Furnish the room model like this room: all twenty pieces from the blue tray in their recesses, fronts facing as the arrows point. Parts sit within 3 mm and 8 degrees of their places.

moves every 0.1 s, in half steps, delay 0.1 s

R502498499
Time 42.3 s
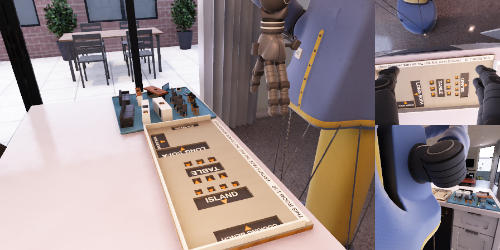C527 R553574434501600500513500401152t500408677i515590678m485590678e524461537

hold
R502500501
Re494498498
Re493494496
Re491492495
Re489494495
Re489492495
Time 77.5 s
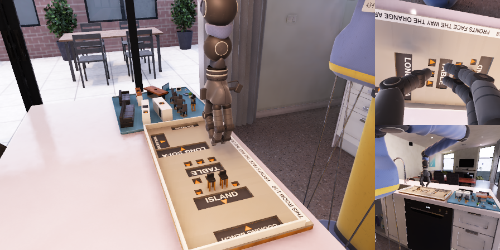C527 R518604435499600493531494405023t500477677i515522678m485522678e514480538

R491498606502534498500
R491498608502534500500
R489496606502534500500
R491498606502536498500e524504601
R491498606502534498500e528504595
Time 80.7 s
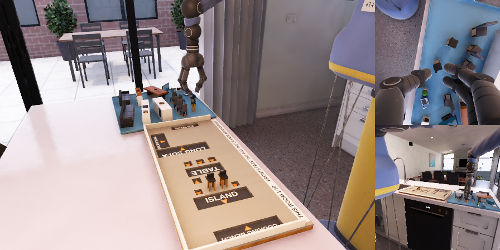C527 R504611559498600498411497454023t500477677i515522678m485522678e566491643

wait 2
R502500502
R500506506
R502522504
R502536500
R502534498
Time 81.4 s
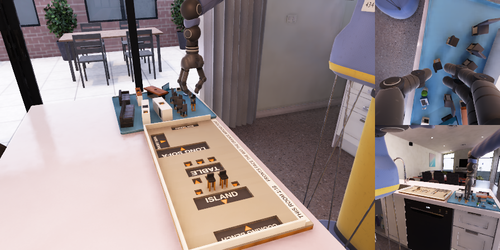C527 R503613560498600498411498454023t500477677i515522678m485522678e565492643

R504524498
R504510500
hold
hold
Rt500504500i500497500m500496500
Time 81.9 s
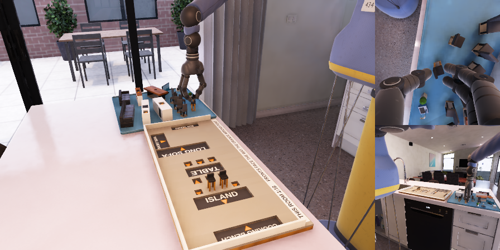C527 R503619561498600498411498454023t500477677i515522678m485522678e565494642

Rt500505500i500496500m500495500
Rt500505500m500495500
Rt500505500i500496500m500495500
Rt500505500i500496500m500495500
Rt500500499i500501500m500495500
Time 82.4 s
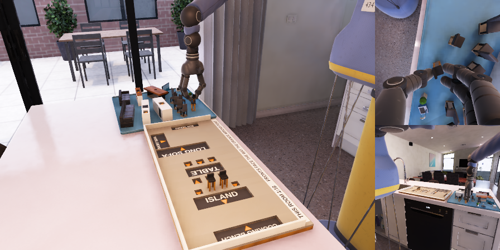C527 R503619561498600498411497454014t500482677i515519678m485517678e565494642

Rt500499500i500501500m500495500
Rm500495500
Rm500495500
Rt500501500i500499500m500499500
Rt500504499i500496499m500498499
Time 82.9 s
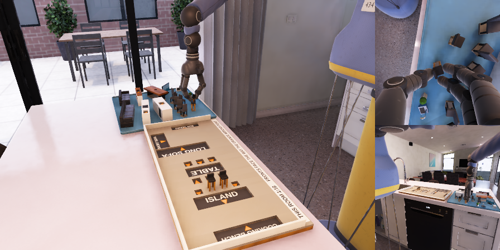C527 R503619561498600498411497454011t500481677i515520678m485510678e565494642

Rt500508497i500494498m500497498
Rt500509497i500493498m500495498
Rt500507497
Ri500492498
hold
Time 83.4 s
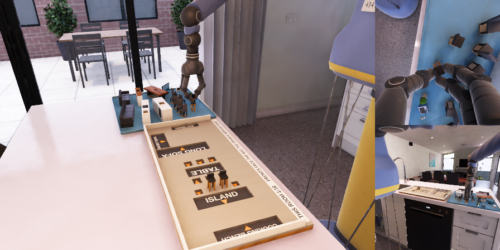C527 R503619561498600498411497454004t500485676i515519678m485505676e565494642

Ri500491497
R502494498t500505499
R502476498e506490506
R502456498e506484504
R504430492e508482506
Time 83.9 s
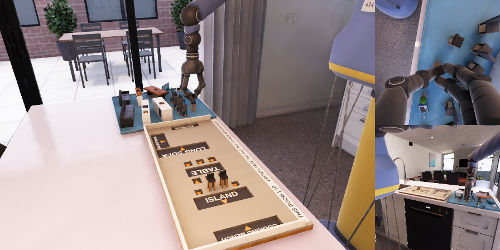C527 R503618561498600498411497454004t500485676i515519678m485504676e565493643

R504416480500496500500e502478500
R503430448498490500500e482478482
R500452414496486500500t500506498i500490497m500499500e459476463
R500476394496484500500
R499486390496484500500
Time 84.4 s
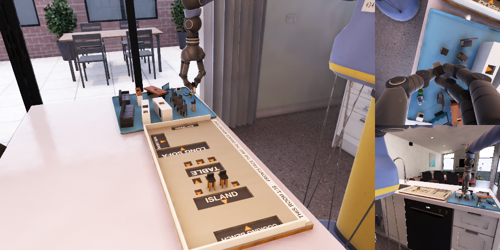C527 R503601550498600496414496449004t500486676i515519678m485504676e562487639

R501494392496482500500
R501496394496482500500e442492437
R503496394494484500500e446494437
R501494394494484500500e448494435
R501496392494482500500e448496429
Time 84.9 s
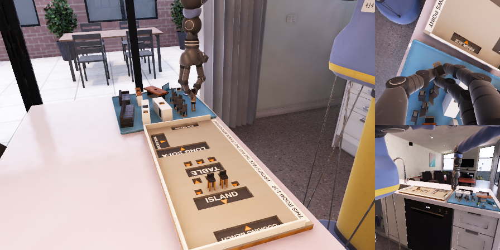C527 R503600521499600492423494436003t500486676i515519679m485504676e545484622

R501498392494482500500e450502427
R501498392494484498500e454500429
R501496394494484498500
R502496396494484500500
R501496392494482500500
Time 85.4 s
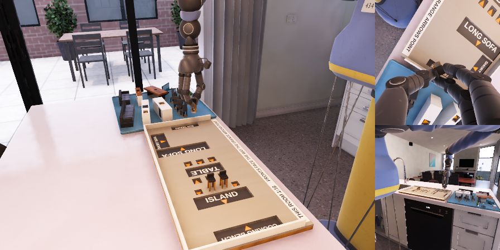C527 R502600492502599488434492425003t500486676i515519679m485504676e531482600

R501498392496482500500e462500419
R501498392496484500500e464500413
R501496394496484500500e468504415
R501496394494484498500e472510415
R501498394494484498500e476510417
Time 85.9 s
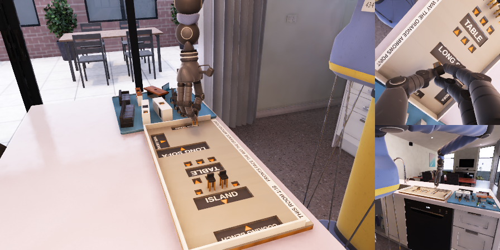C527 R501600463505599485447489416003t500486676i515519679m485504676e521482576

R501498394494484498500e480506412
R501496394496482500500
R501494392496482500500
R501496392494484498500
R501500392494484498500e490512408
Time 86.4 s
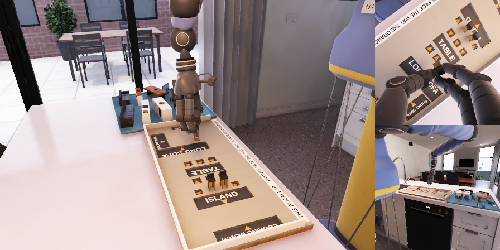C527 R501600434509598482461487409003t500486676i515519679m485504676e515483551

R501502394496484498500e494510404
R502506396496484498500e498514400
R502522400496484498500t500505498i500489496e502522402
R500530408496484500500
R503546438496488500500
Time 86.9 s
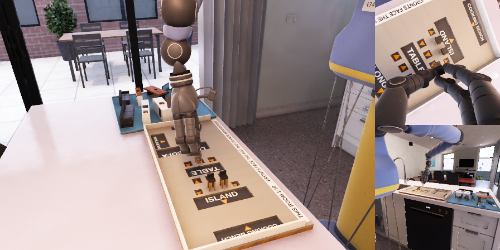C527 R500602406515597480475485404003t500486676i515519679m485504676e514486524

R501550466496492500500
R502546490
R504532498
R504516500
hold
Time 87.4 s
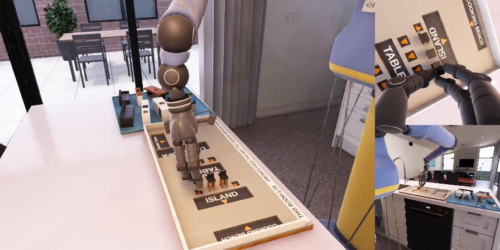C527 R500614397517596480481483403003t500485676i515519678m485504676e515494514

hold
hold
hold
hold
R502498500
R502498500
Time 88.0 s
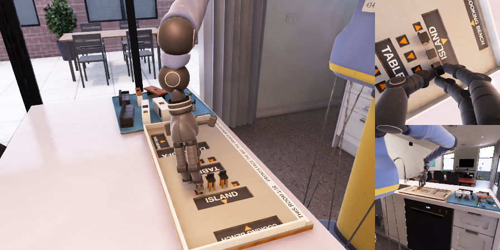C527 R500615397517596479481482403003t500485676i515519678m485504676e514495514

hold
hold
R502504500506500502500
R500508500510502502500
R500506498508502502500
R502504500
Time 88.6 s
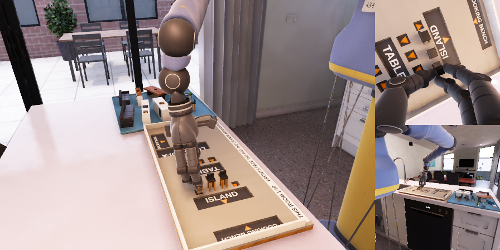C527 R500616397516597483481486403003t500485676i515519678m485504676e515495511

R500502502e500500494
R498500502e502498492
R502500500504500506500
R510502496508500514500
R514502492510500518500
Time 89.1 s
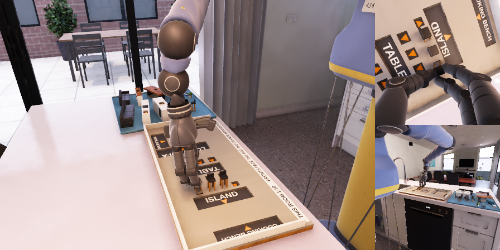C527 R499617398515598484481487403003t500485676i515519678m485504676e515493509

R514502492508500518500
R510500496506500512500
hold
Rm500499499
hold
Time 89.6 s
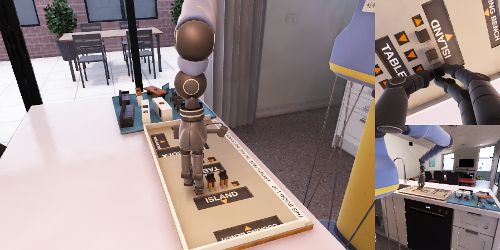C527 R501618397503600491482492402001t500486676i515516677m485504676e517491503

hold
hold
R504498496
R506498496
hold
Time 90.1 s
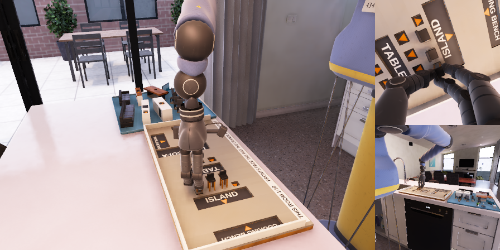C527 R501618397503600491482492402001t500486676i515516677m485503675e517491503

hold
R502496498
hold
R502492498
R502486500
R502482498504500498500
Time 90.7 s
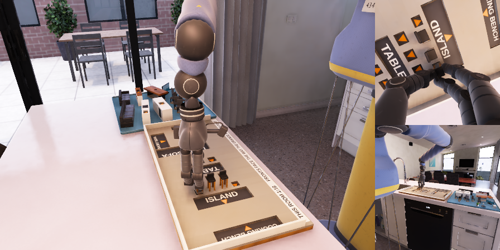C527 R501618396503600491482492402001t500486676i515516677m485503675e517490503

R502486496510500494500
R500490492516500492500
R500492490518500492500
R500494492514500494500
R502496498
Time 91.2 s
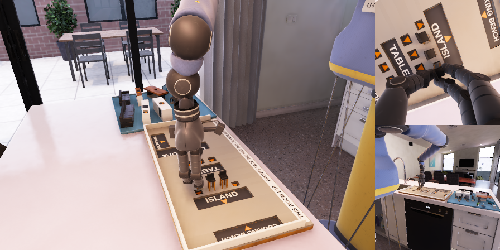C527 R501615395510600502482503402001t500486676i515516677m485503675e519488493

R502496502502500500500
hold
hold
hold
R506508496506500500500
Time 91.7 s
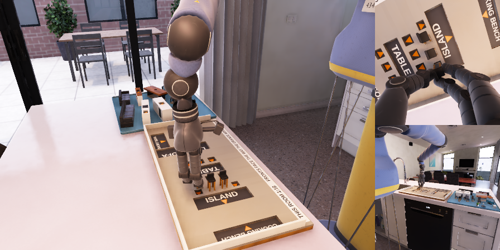C527 R501615396510599503482505402001t500486676i515516677m485503675e520488490

R506514496510502502500
R506510494
R502502496
R502500498
R500502496
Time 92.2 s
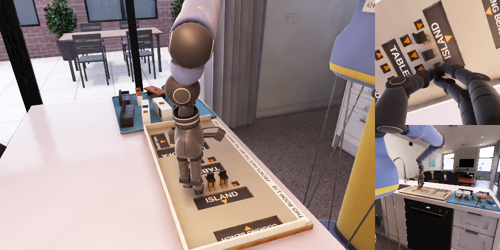C527 R501617395510599508481509402001t500486676i515516677m485503675e522490485

R502502500494500504500
R506504504486500508500
R508504510482500510500e480502563
R508502512484500508500
R506500506490500506500
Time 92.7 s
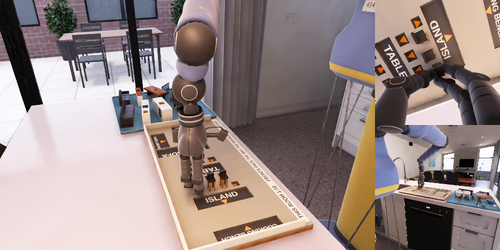C527 R501619396504600498481499402001t500486676i515516677m485503675e519490493

hold
R504498496498500500500
R502498498
hold
Rt500504499i500494498
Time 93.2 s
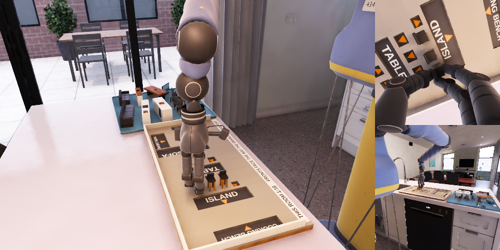C527 R502619396503600495481495402000t500486676i515516677m485503675e518490499

Rt500501499i500498499
Rt500499500i500501500m500501500
Rt500498500i500502500m500503500
Rt500496500i500503500m500504500
Rt500495500i500504500m500505500
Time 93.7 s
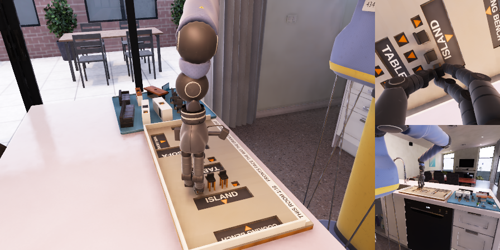C527 R502619396503600495481495402003t500485676i515518677m485504675e518490499

Rt500494500i500506500m500513502
Ri500503500m500513502
Ri500500501m500511502
hold
R502494498m500503501
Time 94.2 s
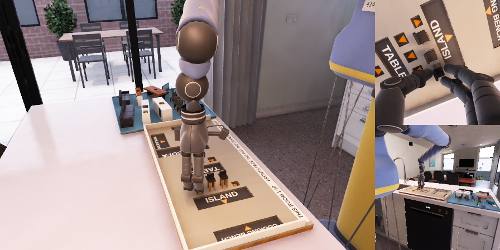C527 R502619396503600495481495402019t500478676i515522678m485518677e518490499

R502478500i500499500
R502458508
R501440530
R499434556500498500500t500503501i500496500m500497501e493454554
R494446580t500502500i500497499m500498500
